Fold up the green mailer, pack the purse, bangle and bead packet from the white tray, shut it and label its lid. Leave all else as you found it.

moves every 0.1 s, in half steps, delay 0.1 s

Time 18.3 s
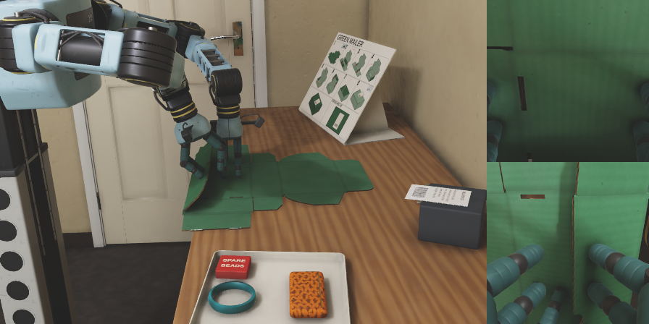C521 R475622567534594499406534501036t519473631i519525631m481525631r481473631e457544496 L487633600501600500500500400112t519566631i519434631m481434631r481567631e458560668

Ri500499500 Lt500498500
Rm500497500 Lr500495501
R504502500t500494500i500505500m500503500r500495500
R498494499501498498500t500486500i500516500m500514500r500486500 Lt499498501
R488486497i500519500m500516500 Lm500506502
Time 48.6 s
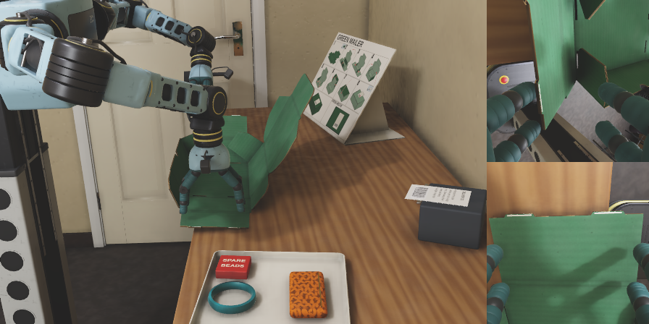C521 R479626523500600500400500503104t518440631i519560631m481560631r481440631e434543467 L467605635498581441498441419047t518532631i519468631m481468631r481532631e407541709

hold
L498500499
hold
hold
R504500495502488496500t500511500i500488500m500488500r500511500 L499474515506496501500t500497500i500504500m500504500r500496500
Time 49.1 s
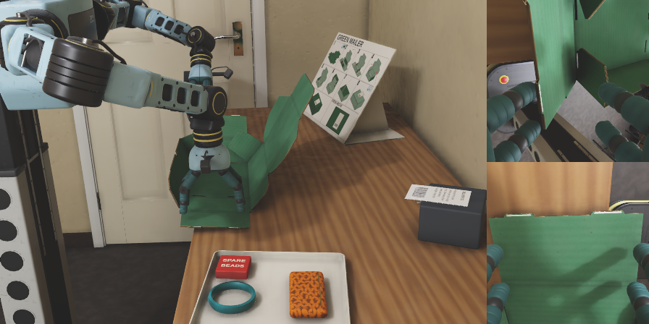C521 R479626523500600500400500503104t518440631i519560631m481560631r481440631e434543467 L467605635498581441498441419047t518532631i519468631m481468631r481532631e407540709

R512498490503476495500 L499450524513490504500t500490498i500515497m500515497r500485497
R516498486504468493500t500510500i500488500m500488500r500511500 L503442508523478511500t500482495i500526493m500526493r500474493
R519498485504466491500t500509500i500490500m500490500r500510500e492494494 L507454477532466516500t500501501i500498501m500498501r500502501
R519498485506466492500t500508500i500488501m500487501r500511501e492490494 L512474452533454518500t500508502
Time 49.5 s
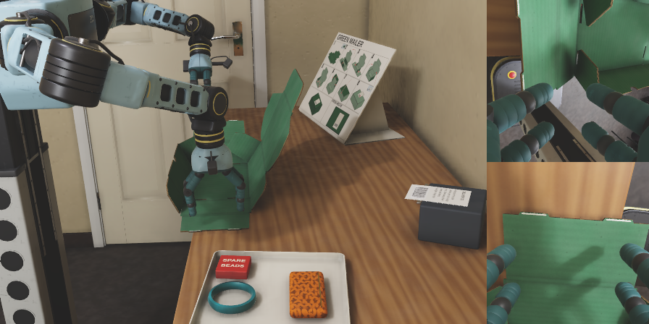C521 R481626521503600502401503489081t518451632i519548631m481548631r481451632e433543466 L467598637500586449508449414019t518519628i519485628m481485628r481516627e405539709

R518500486506466492500t500502500i500496500m500496500r500502500e490494493 L515488441531448519500
R516500486504466493500t500503500i500495500m500495500r500504500 L514498435524444519500t500504500i500493501
R516498486504466491500t500515499i500478497m500478497r500522497 L514504434523442518500t500501500
R516496486504466491500t500500499i500502499m500502499r500500499 L513508433519440516500r500501500e597532456
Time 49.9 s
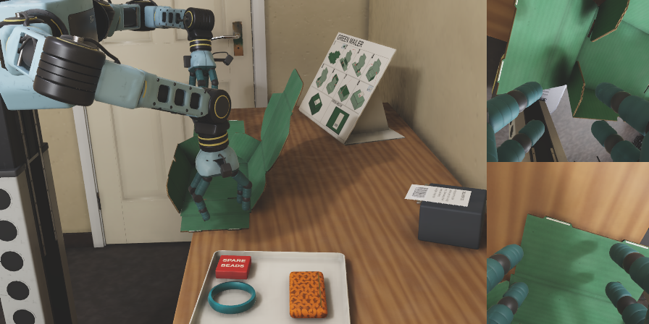C521 R484626519507600506405508468066t518458632i519540632m481540631r481458632e431542465 L470596627502594466540468414042t518530631i519471631m481471631r481529631e419544706

R518498486504466491500 L513510433518438518500e600526446
R518498486504466491500t500492500i500512500m500512500 L513512433518438518500
R518498486504466491500 L514514434519438516500
R517498484504466493500r500498500 L515518432518438513500
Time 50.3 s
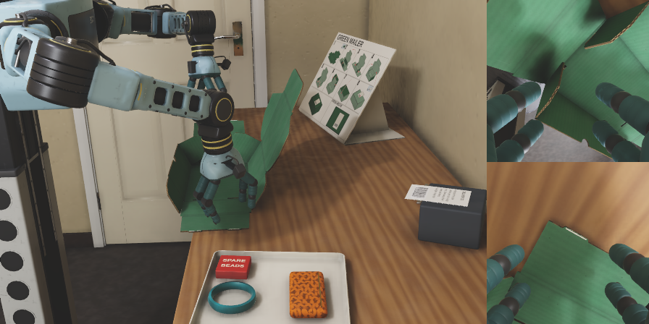C521 R488625516511599510415514450068t518457631i519542631m481541631r481458631e429542464 L473598615502598479572484432043t518530631i519471631m481471631r481530631e436550697

R516498486504466493500 L514524431516438512500
R518498486504466491500 L512532430515438510500
R520498487504468491500 L512542430516438508500
R528500487504468491500 L512552430515438505500
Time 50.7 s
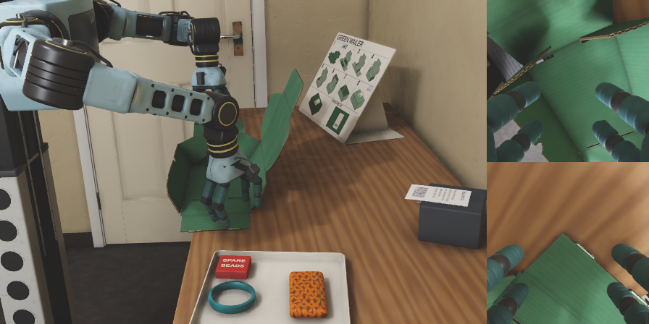C521 R491625514512598515428519433070t518457631i519543631m481542631r481457631e428543463 L476603603501599490593496463043t518530631i519471631m481471631r481530631e450554683

R537502489504468493500 L511564432514440503500
R550504493504472493500 L508588451511452501500
R561506498503480495500 L505610471506468501500
R569508505502488496500e550506535 L501608489503484499500
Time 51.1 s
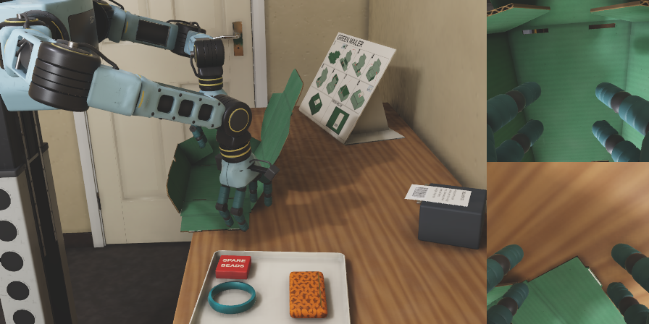C521 R499626512513597520443524422070t518457631i519543631m481542631r481457631e429543464 L478616592500600499600500495043t518530631i519471631m481471631r481530631e458560668

R567508508e553506541 L497594501
R547506508 L498572504
R522502504 L497556505
L496534503
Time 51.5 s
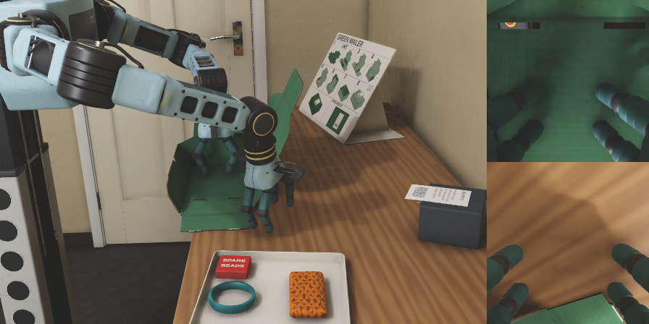C521 R510627512513597521446525420070t518457631i519543631m481542631r481457631e438545470 L478632592500600500600500500043t518530631i519471631m481471631r481530631e456567664

hold
hold
hold
hold
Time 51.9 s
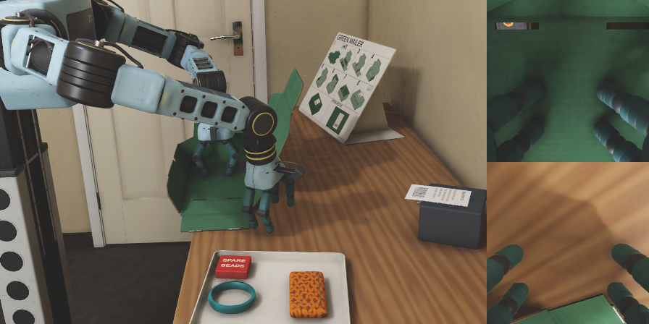C521 R509627512514597521446525420070t518457631i519543631m481542631r481457631e438545471 L478632592501600500600499500043t518531631i519471630m481472630r481531631e456567664

Lt500499500i500499501r500499500
Lm500498501
Li500498501r500498500
R503498499 Lt500498501i500498502
Lr500498501
hold
Lm500499502
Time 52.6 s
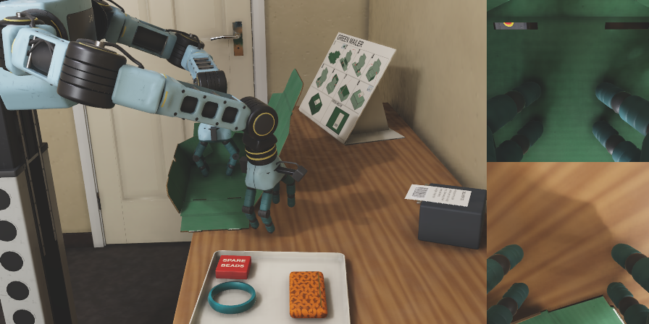C521 R510627512514597521446525420070t518457631i519543631m481542631r481457631e438545471 L478632591500600500600500500043t518530631i519471631m481471631r481530631e456567664

R499500502
hold
R498500517
R497500543 Lm500498501
R491500560 Lr500499500
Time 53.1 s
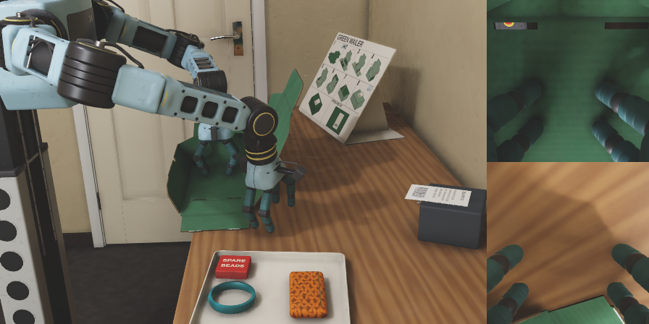C521 R510627512514597521446525420070t518457631i519543631m481542631r481457631e439545471 L478632591500600500600500500043t518530631i519471631m481471631r481530631e456567664

R484500561499500502500
R469500545501506507500
R455500525501514516500
R445496513503520521500
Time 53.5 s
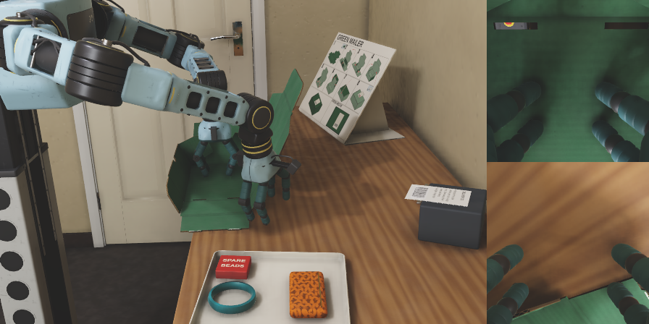C521 R507627523512597521445524420070t518457631i519543631m481542631r481457631e441545473 L478632591500600500600500500043t518529631i519471631m481471631r481529631e456567664

R442486514501522525500 Lt501499500
R444478524500524522500
R448476533500524518500
R453478542500520509500 L496522503500498500500
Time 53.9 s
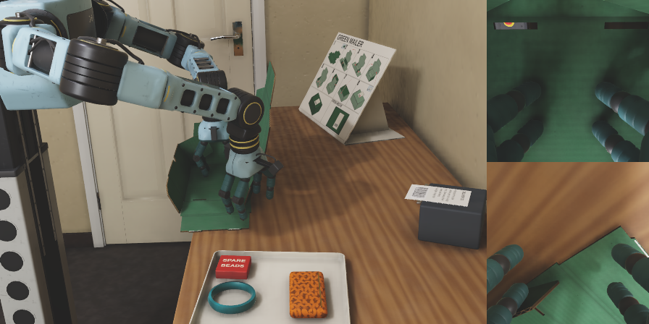C521 R497625525503598521432517429070t518457631i519543631m481542631r481457631e439544471 L478632591500600500600500499043t519529631i519471631m481471631r481529631e456567664

R457482548501514503500
R462488555500508496500e504486502 Lt500500499r500499499
R470494566501502489500
R477504566501498485500
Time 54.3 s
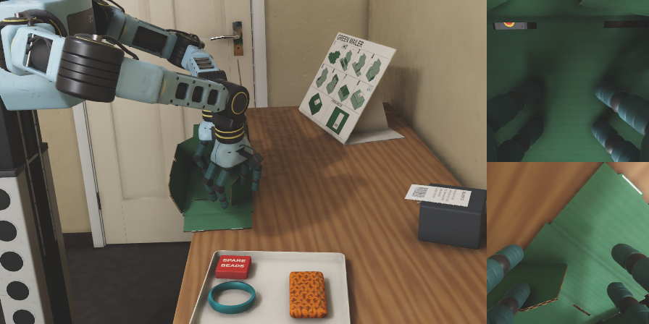C521 R490623531501598521424515437070t518457631i519543631m481542631r481458631e438542470 L478632591500600500600500500043t519529631i519471631m481471631r481529631e456567664

R484512565502498483500 Li500497501m500497501r500499500
R488516565501498485500r500498500
R490520566500500487500 Lt499500501m500496501
R491522565500500491500 Li500496501r500499501
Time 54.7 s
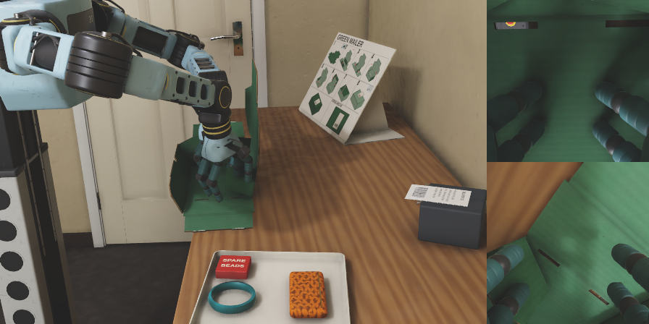C521 R486624544511597521426522437070t518457631i519543631m481542631r481458631e442542473 L478632591499600500600501500042t519529630i519471631m481472631r481530630e456568664

R491524565r500497499 Lm500495501
R494520553
R499514535r500498500
Rr500501500 Lt500501501i500496501
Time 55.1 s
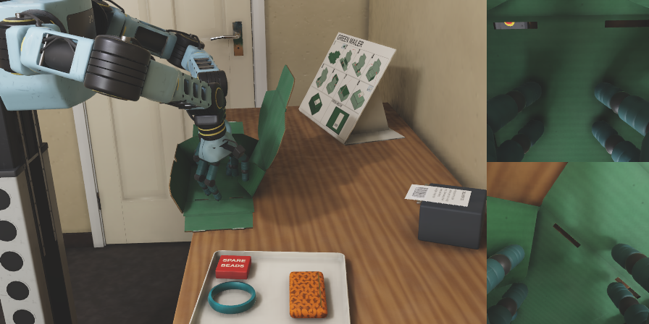C521 R485628555515597521427525437069t518458631i519543631m481542631r481456631e447545480 L478632591500600500600500500042t518529631i519471631m481471631r481529631e456568664

R499504506 Lm500495501
R500498487
R500492460t500499500 Lt500502501r500500501
R503488435500498504500
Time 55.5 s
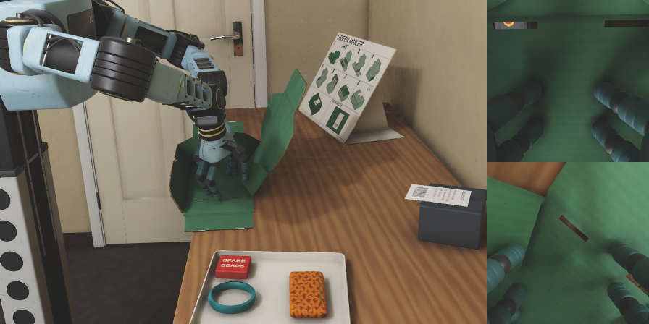C521 R485628557515597521427525437069t518458631i519543631m481542631r481457631e448546481 L478632591500600500600500500042t518529631i519471631m481471631r481529631e456568664

R503486421499494506500e462478455
R509488418497488510500e464482460
R514492416498482513500e470486470 Li500496501
R521500417496474513500e476496477 Lt500503500m500494501
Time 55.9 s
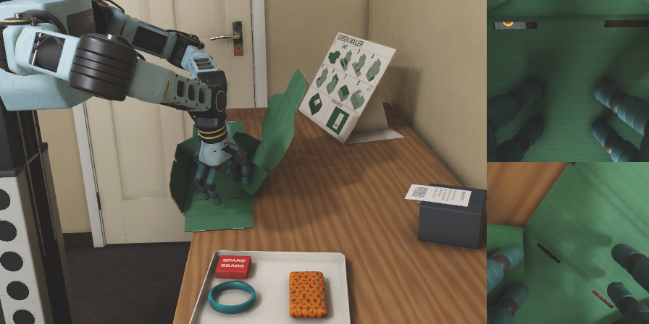C521 R485626544512597521428523434070t518457631i519543631m481542631r481457631e442543473 L478632591501600500600499500042t519529631i519471631m481471631r481529631e456568664

R523504420497468512500 Lr500501500
R500504431490462506500
R458498449484454501500 Li500495502
R424494461480448495500 Lt500503501m500494502
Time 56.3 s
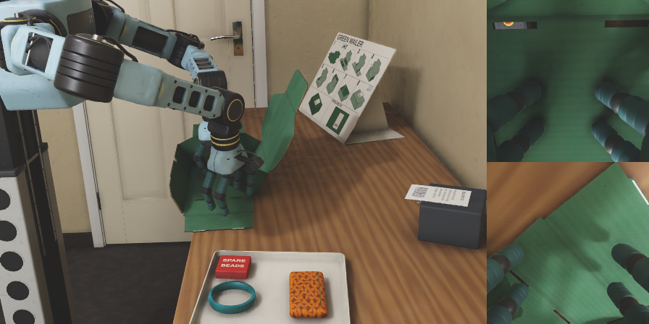C521 R488626531502598521438517424070t518457631i519543631m481542631r481457631e437542470 L478632591501600500600499500042t519529631i519471631m481471631r481529631e456567664

R414494462481444493500
R423496458488440492500
R436500453494438495500 Lm500493502r500501501
R436504458502440496500
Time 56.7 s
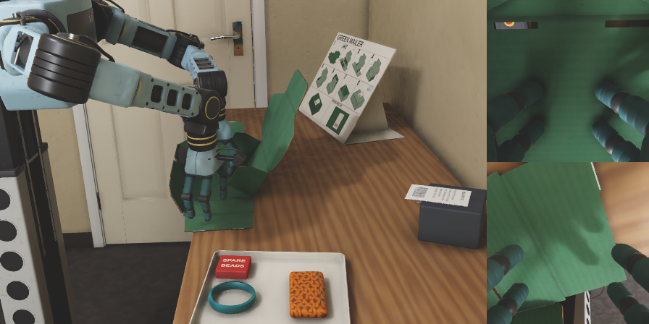C521 R474625522500600510470509405070t518457631i519543631m481542631r481457631e429541463 L478632591500600500600500500042t519530631i519471631m481472631r481529631e456567664

R426506469508442502500
R414506480515444505500 Li500494501m500492501
R409506487518444509500
R417508502516450508500
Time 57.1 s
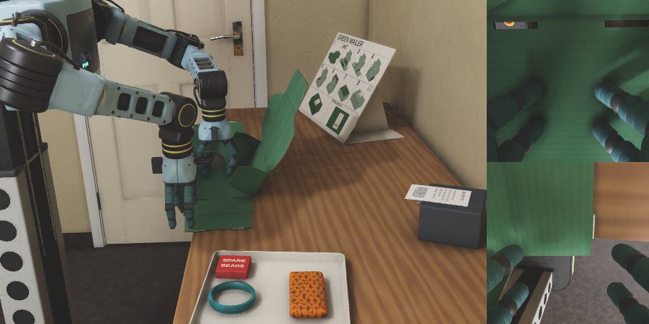C521 R463626516498599512501512401070t518457631i519543631m481542631r481457631e415542457 L478632591500600500600500500042t519529631i519471631m481471631r481529631e456567664

R432506525514460507500 Li500494501
R458504546509472504500
R483502554e543498512 Li500493501m500492501
R512500544503488499500e553492515 Lt500503500m500491501r500502500
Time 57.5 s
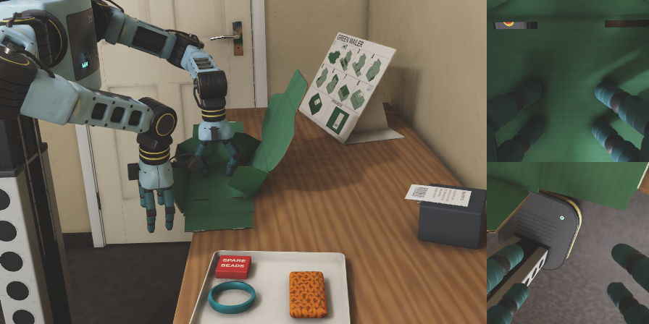C521 R448627519489597520530523407070t518457631i519543631m481542631r481457631e409543456 L478632591500600500600500500042t519529631i519471631m481471631r481529631e456567664

R539498521504482493500
R556496507503472488500 Li500493502
R564490505503466484500 Lt500504501
R563486513502464481500 Lm500491502
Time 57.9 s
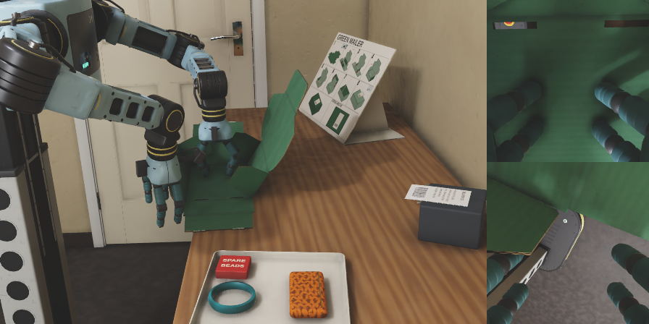C521 R452627524489597521539523411070t518457631i519543631m481542631r481457631e417541458 L478632591500600500600500500042t519529631i519471631m481471631r481529631e456568664

R560484523503464479500
R556482532502470481500 Lr500502501
R551482541502476483500
R543486550501488485500
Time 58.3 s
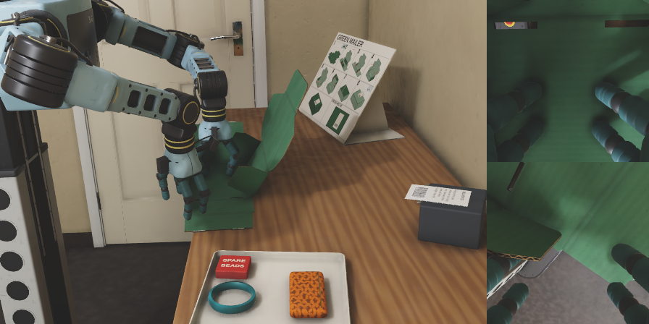C521 R463625526496598521560519422070t518457631i519543631m481542631r481457631e423540460 L478632591500600500600500500042t519529631i519471631m481471631r481529631e456568664

R534492559500500487500t500501500 Lr500503501
R525498563502516492500
R521502566502532496500 Li500492501
R518506564504546502500t501499499
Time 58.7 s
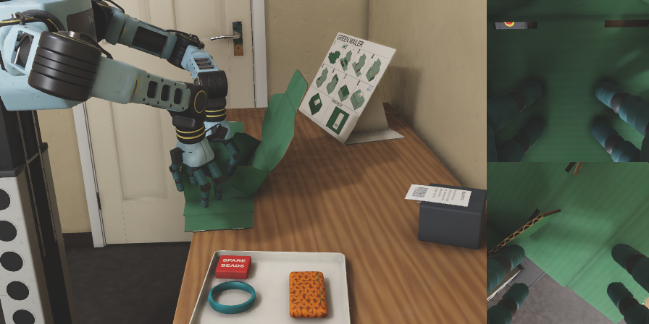C521 R471623535503598521566514426069t518458631i519543631m481542631r481457631e432540465 L478632591500600500600500500043t519530631i519471631m481471631r481529631e456568664

R512510562505556504500t501498499e546504538
R501516558505552504500t501498500e539510534 Lm500491501
R487524554504542502500e533514532
R480524541502526501500
